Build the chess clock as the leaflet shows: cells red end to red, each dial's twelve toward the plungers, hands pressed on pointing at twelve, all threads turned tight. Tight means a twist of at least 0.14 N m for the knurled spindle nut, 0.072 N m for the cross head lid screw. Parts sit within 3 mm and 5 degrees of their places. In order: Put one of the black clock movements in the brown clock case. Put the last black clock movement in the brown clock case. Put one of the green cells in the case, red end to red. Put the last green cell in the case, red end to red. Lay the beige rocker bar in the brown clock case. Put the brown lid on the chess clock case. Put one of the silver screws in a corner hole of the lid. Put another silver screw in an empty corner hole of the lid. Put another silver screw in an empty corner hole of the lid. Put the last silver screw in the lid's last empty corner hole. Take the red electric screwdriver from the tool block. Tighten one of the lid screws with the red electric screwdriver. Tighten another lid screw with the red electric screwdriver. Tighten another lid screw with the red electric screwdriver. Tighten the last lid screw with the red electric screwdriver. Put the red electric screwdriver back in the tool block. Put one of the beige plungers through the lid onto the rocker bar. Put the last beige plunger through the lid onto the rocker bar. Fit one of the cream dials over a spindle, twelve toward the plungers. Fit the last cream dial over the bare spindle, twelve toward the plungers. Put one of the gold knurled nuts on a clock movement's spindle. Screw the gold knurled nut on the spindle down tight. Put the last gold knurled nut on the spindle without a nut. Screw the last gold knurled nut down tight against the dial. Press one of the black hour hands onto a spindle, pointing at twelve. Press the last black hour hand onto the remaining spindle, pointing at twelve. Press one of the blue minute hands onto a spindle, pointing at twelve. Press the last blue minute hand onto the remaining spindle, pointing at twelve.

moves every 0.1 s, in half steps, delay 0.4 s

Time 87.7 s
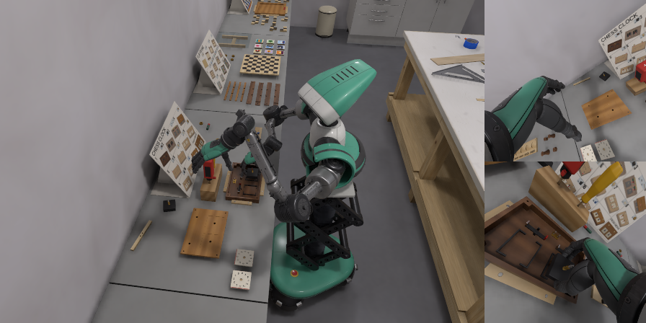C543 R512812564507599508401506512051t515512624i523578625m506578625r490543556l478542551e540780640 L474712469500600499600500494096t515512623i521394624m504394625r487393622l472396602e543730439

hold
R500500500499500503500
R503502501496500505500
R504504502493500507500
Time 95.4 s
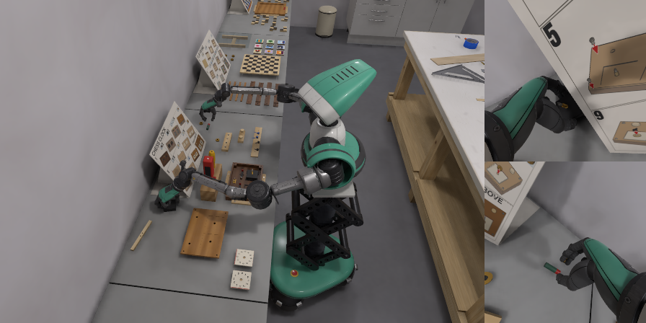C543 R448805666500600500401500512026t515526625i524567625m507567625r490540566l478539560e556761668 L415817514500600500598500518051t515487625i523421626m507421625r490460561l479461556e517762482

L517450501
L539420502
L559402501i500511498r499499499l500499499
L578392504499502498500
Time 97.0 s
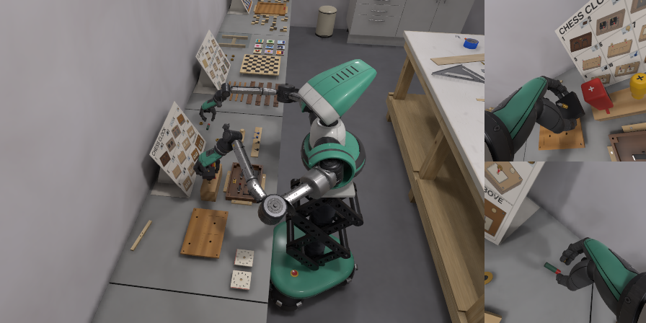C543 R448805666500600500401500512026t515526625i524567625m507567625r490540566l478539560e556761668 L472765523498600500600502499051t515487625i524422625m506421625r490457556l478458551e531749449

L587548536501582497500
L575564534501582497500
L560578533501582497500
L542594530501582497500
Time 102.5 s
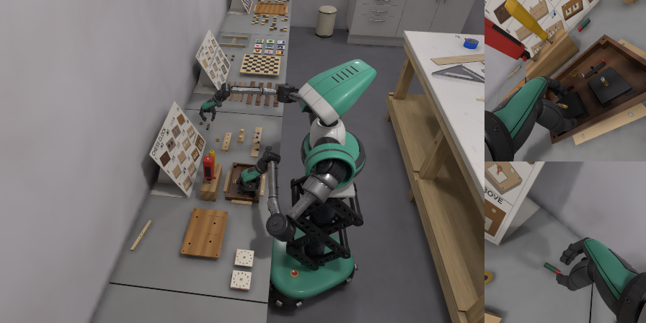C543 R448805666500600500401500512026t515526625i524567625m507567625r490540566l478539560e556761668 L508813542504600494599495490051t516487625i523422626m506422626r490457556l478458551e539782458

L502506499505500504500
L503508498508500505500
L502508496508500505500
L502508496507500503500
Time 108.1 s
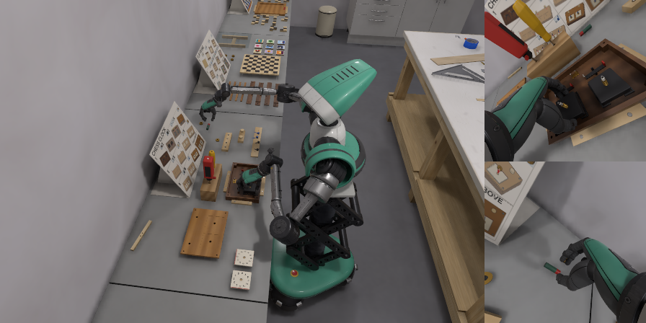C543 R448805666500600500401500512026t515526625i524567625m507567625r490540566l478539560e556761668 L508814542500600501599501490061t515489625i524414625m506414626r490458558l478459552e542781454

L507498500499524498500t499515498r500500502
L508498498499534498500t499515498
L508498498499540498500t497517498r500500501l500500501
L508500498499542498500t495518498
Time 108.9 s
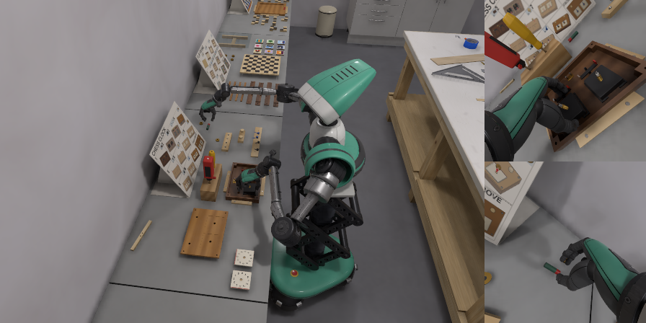C543 R448805666500600500401500512026t515526625i524567625m507567625r490540566l478539560e556761668 L508813542500600499592500461066t518492625i523411625m506410625r490459565l478460558e544776448

L505500497500540500500
L505500497500540500500t502509499i500502500m500501500e504474483
L504500500499540498500t504491501i500505500m500505499r500500499l500500499
L502500499499540498500t504480502i499509500m500508499r500500497l500500497
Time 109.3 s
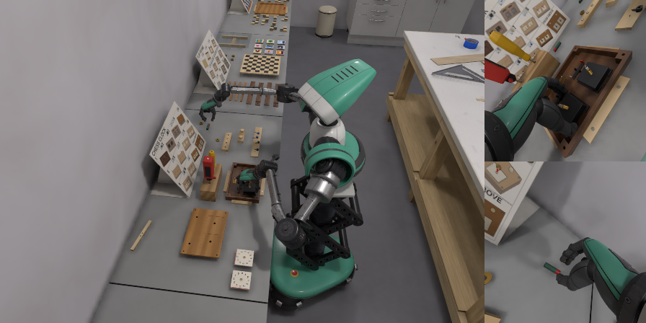C543 R448805666500600500401500512026t515526625i524567625m507567625r490540566l478539560e556761668 L508813542501600499580499440072t512497624i524411625m506410625r490459566l479460559e547772443

L500498500502540499500t503476501i499508500m500508499l501500497
L500498500502540499500t502487500r500500497
L503498501501540497500t502494500i500505500r500500497l501499497
L507498503499540498500t501499500i500504500m501503500
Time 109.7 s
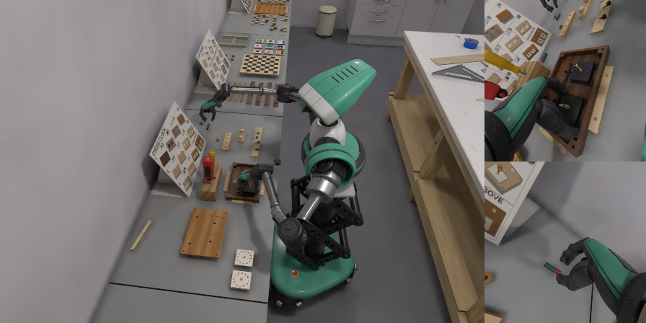C543 R448805666500600500401500512026t515526625i524567625m507567625r490540566l478539560e556761668 L509814542500600497557498418067t514497625i524415625m506414625r490460564l479461558e547768441

L508500505499542498500t499499499i500505500m502505500r500500497l500500498
L511500503499542498500t499500499m503503500r500499498l500499498
L513502502500542496500t500504500i500497500m502496501r500500504l500501503
L517502501500542496500t501507500i500492500m504491501
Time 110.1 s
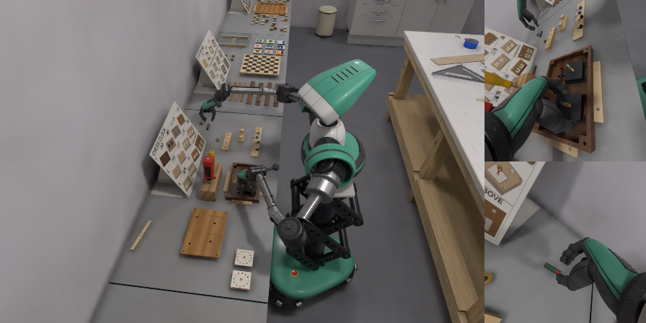C543 R447805666500600500401500512026t515526625i524567625m507567625r490540566l478539560e556761668 L508813541500600498535498406057t515489625i523417625m504416625r490460561l480461555e546766441

L518502503498540497500i500493500m505489501
L517504501498534497500i500496500m507493501r499500502l500500502
L503498501500522500500t500499500i500499500m501499500r499500502l500500502
L499500498500510500500t500493500i500503500m499504499
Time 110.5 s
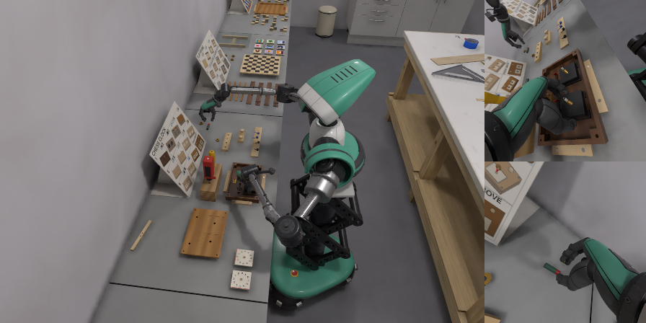C543 R447805666500600500401500512026t515526625i524567625m507567625r490540566l478539560e556761668 L507813541499600497509497400061t514491624i523414625m502416625r491460562l479461556e543766443

L497500499t500497500i500502500m499502500
Lt500493500i500507500m499505500r500500501
Lt500496500i500511500m500510500
Lt500496500i500512500m500512500
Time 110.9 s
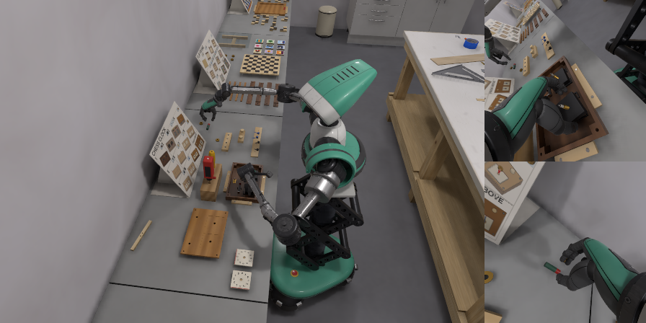C543 R448805666500600500401500512026t515526625i524567625m507567625r490540566l478539560e556761668 L509813542500600497489497401071t515494624i524408625m507408626r490460565l479461559e542767445

Lt500497500i501500500m500505500
Lt500501500i500498500m500505500
Lt500493500i499503500m500502500r500500499
Lt501486498i499509499m500506498r500500497l500499498
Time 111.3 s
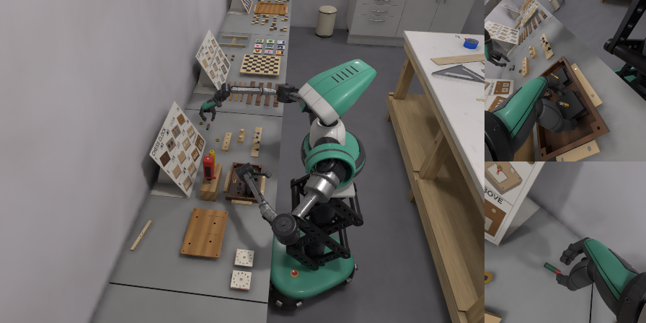C543 R448805666500600500401500512026t515526625i524567625m507567625r490540566l478539560e556761668 L509814542500600497489497401056t515488624i524418625m506417625r490460566l479461559e541767445

Lt501480497i499511499m500508498l501500497
Lr500500497l501499497
Lt501480497i499511499m499510498r500500497l501499497
L502496499r500500497
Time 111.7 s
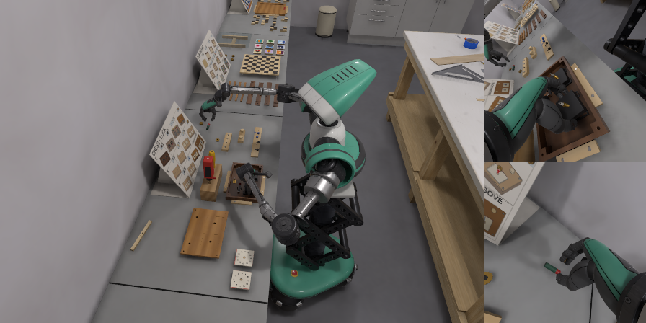C543 R448805666500600500401500512026t515526625i524567625m507567625r490540566l478539560e556761668 L509814542500600497489497401053t515488625i524419626m506421626r490460566l479461559e541767445

L502488499r500500497l500500498
L500480500
L500478500r500499497l500500498
L500484500
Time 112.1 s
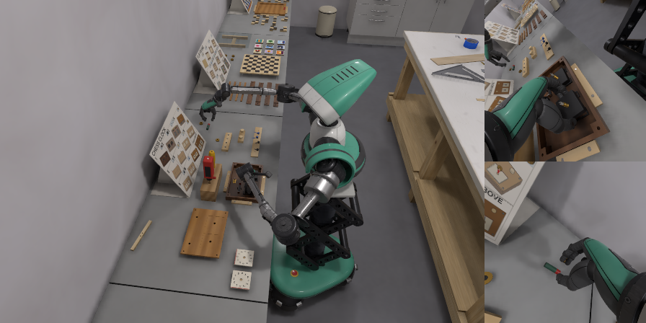C543 R448805666500600500401500512026t515526625i524567625m507567625r490540566l478539560e556761668 L509814542500600497489497401051t515487624i523419625m506421625r490460561l479460555e541767445

hold
Lr500499498l500499499
hold
hold
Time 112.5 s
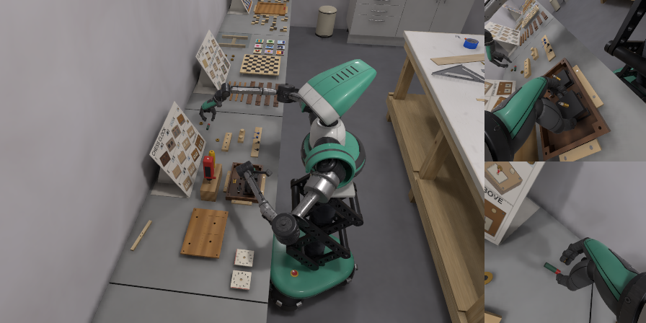C543 R448805666500600500401500512026t515526625i524567625m507567625r490540566l478539560e556761668 L509810542500600497489497401051t515487624i523420625m506421625r490459558l479460553e541766444

Lr500498499l500499499
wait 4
L500500500498504497500
L498500501494508494500
L498502501493512493500
L498504501493512493500e480496517
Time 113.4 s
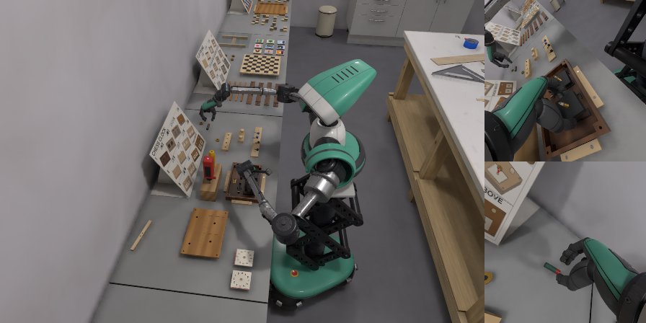C543 R448805666500600500401500512026t515526625i524567625m507567625r490540566l478539560e556761668 L509810542500600497488497401051t515487624i523420625m506421625r490457556l478458551e541766445

L498506501496508493500
L497508499498506497500
L500514500
L500516500
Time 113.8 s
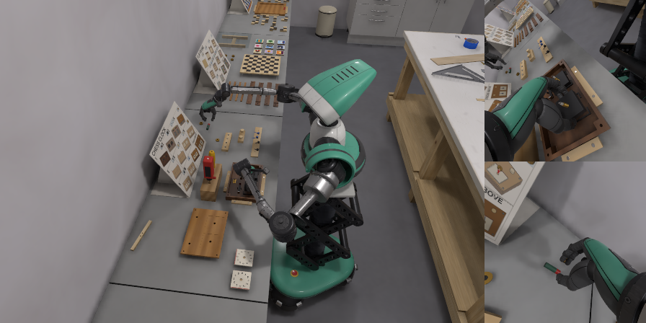C543 R448805666500600500401500512026t515526625i524567625m507567625r490540566l478539560e556761668 L509810542504600492481493402051t515487624i523420625m506421625r490457556l478458551e537766448

L500510500
L500504500
L499500503
L498500504
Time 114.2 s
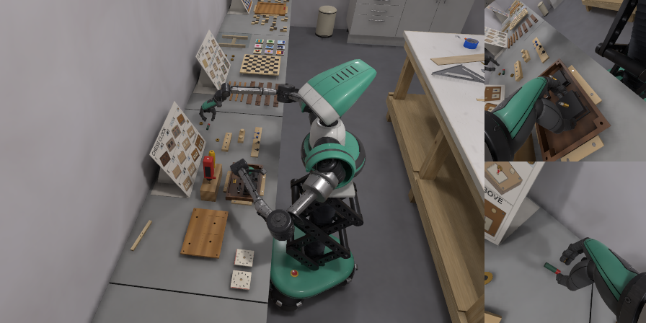C543 R448805666500600500401500512026t515526625i524567625m507567625r490540566l478539560e556761668 L508813542506599491478493403051t515487624i523420625m506421625r490457556l478458551e537767449

hold
L498500501501500502500
L502502499505500504500
L503504498507500507500
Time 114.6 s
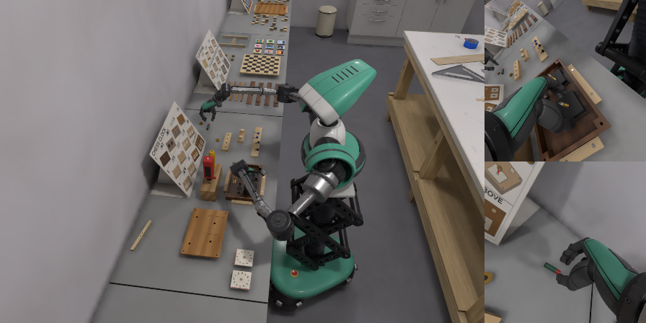C543 R448805666500600500401500512026t515526625i524567625m507567625r490540566l478539560e556761668 L508814542506599491478492403051t515487624i523420625m506421625r490457556l478458551e536767449

L503504498507500507500
L502502496506500506500
hold
L502500499
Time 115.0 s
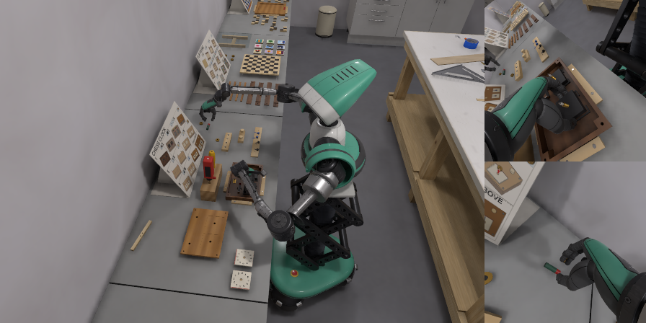C543 R448805666500600500401500512026t515526625i524567625m507567625r490540566l478539560e556761668 L508814542503600494479495402051t515487624i523420625m506421625r490457556l478458551e538767448

hold
hold
hold
R494514499500502500500
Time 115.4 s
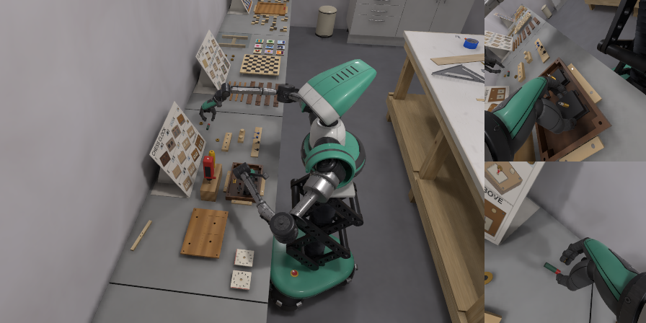C543 R448805666500600500401500512026t515526625i524567625m507567625r490540566l478539560e556761668 L508815542500600496479497402051t515487624i523420625m506421625r490457556l478458551e539767446

R491532496
R492540495498502501500
R493538497
R497534499500500500500
R500530500e499502498
R503518501
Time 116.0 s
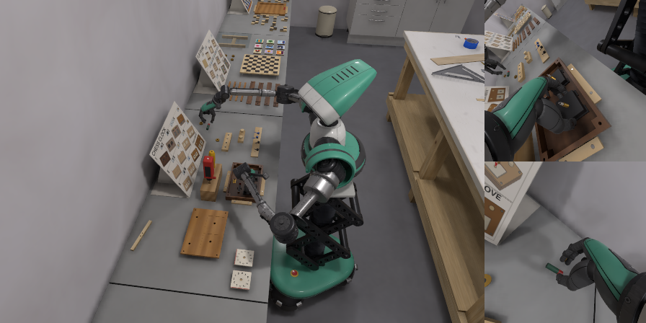C543 R446810665500600500401500513026t515526625i524567625m507567625r490540566l478539560e555763667 L508815542500600496479497402051t515487624i523420625m506421625r490457556l478458551e540767446

R500506500
hold
hold
hold
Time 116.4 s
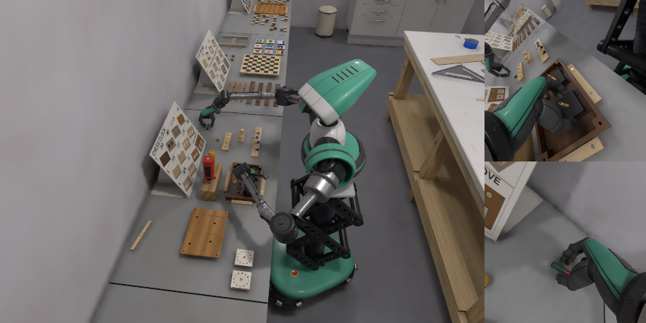C543 R446816665500600500401500513026t515526625i524567625m507567625r490540566l478539560e555764666 L509815542500600496479497402051t515487624i523420625m506421625r490457556l478458551e539767446

hold
R502500499
R502502499
Rt500504500i500498500m500497500
R501502502500502500500t500506500i500496500m500495500
Rt500506500m500495500 L500500500
R500502500t500506500i500496500m500495500
Rt500506500i500496501m500495500
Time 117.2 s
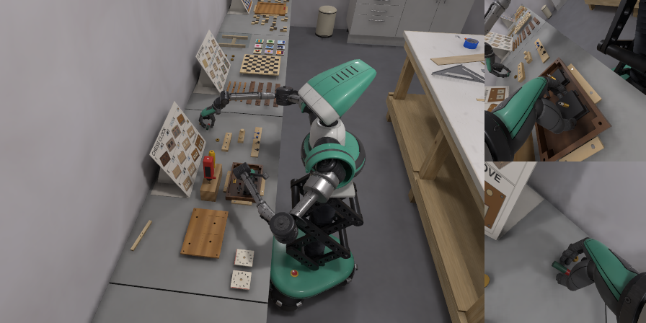C543 R446817665500600500401500513025t515527625i524567625m507567625r490540566l478539560e555764666 L509815542500600496479497402051t515487624i523420625m506421625r490457556l478458551e539767446

R498502501500498500500t500506499i500496500m500495500
Rt500506499i500494500m500498500
Rt500506498i500498499m500498499
Rt501510497i499497499m499495498r500500498l501500498
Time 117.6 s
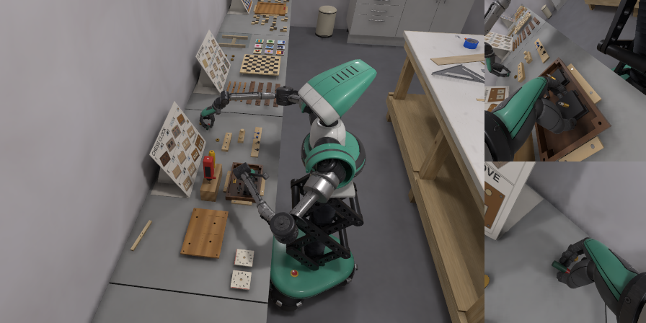C543 R446817665500600500401500514015t515532625i524562625m507561626r490540566l478539560e555764666 L509815541500600496479497402051t515487624i523420625m506421625r490457556l478458551e539767446

Rt501515495i499495498m499493497r500500497
Ri499494498r500500497l501500497
R502500499m500493497r500500497 Lt500485498i500508499m500507499
R511488491r500500497l501500498 Lt500495500i500503500m500502500
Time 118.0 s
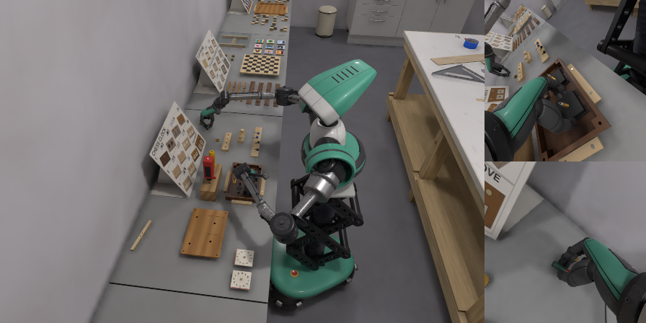C543 R446817665500600500401500513011t515534625i524559626m507559626r490540566l478539559e555764666 L509815541500600496479497402051t515487624i523420625m506421625r490457556l478458551e539767446

R524474478r500500497l500500498 L500500500502502499500t500501500i500499500m500499500
R550468451 Lt500501500i500499500
R570474419r500500497l500500498 L502498499500498500500t500501500i500498500m500498500
R579480395 Lt500502500i500498500m500498500
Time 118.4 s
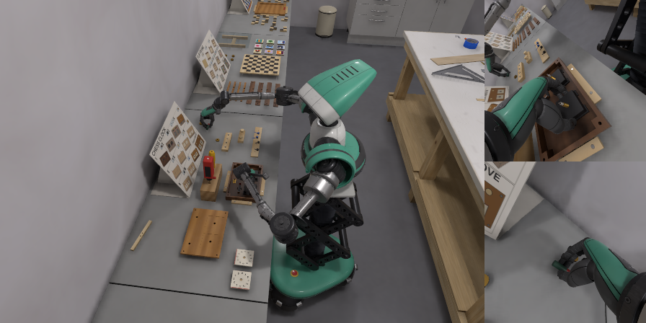C543 R446817665500600500401500513009t515535624i524559625m506559626r490540562l479539556e555764667 L509815542500600496479497402052t514487624i524420625m506421625r490457556l478458551e539767446

R576484383i499494498r500501497l500501498 L500496500t500505500i500495500m500494500r500501501l500501501
R572488376 L500478500t501509500i500490500m500489500r500501502
R568490374499498498500 L499454498i500493500m500491500r500502506l501502505
R564490371m499492496r499501499l500501499e489508493 L498426485500496500500i500496500r500501504l501501504
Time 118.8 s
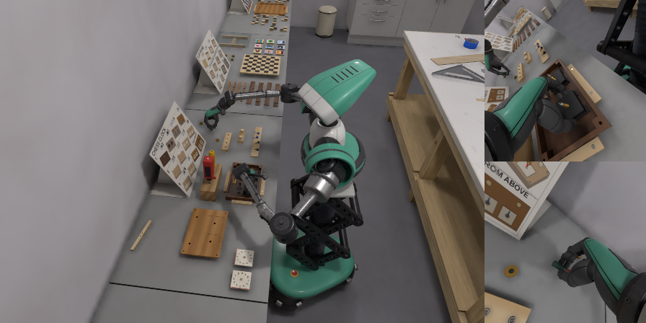C543 R459811650499600500401499513009t515535624i524559625m507559626r490540559l479539553e565762673 L509814542501600497479497402057t514490624i524417626m506419625r490457556l478458551e540767446

R562492368e473516483 L496412470500488500500r500501507l501501506
R558492366 L488422439500464500500
R556494365m500493497r500502499l500501499 L483444412502442499500r500501503l501501503
R553494364500498500500 L482464401503428501500r500500502l500500502
